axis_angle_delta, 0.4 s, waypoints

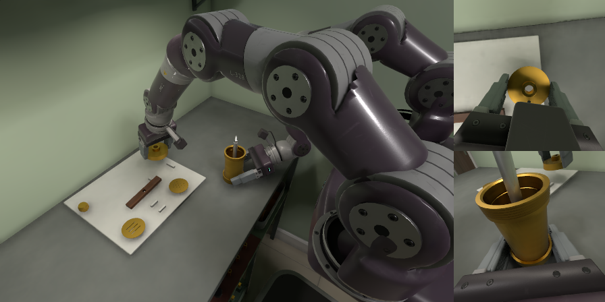R 423 -12 20, 57 73 -37, 79 -62 -1, 66. L 641 104 69, 36 -6 -93, -17 -99 -1, 71. Base. Camera 111 437 575, 46 -61 -65, -78 -63 4

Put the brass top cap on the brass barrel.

right position: 0.0 0.0 0.0; rotation: 0.37 0.93 0.09 0.2; gripper: 5.6
left position: -11.2 -6.0 10.0; rotation: 0.09 0.05 -1.00 10.9; gripper: 6.0
base: 0.0 0.0 0.0
